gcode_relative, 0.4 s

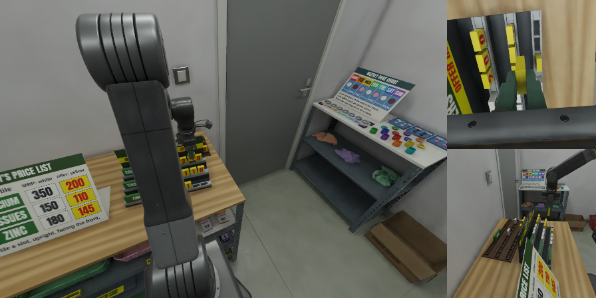R 485 -137 200, 0 0 -100, -99 13 0, 11. Base. Camera -93 -35 733, 69 -31 -66, -41 -91 0

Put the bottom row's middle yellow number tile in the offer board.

G91 G1 X-31.4 Y5.2 Z-85.4 A0.0 B0.0 C0.0 S0.0
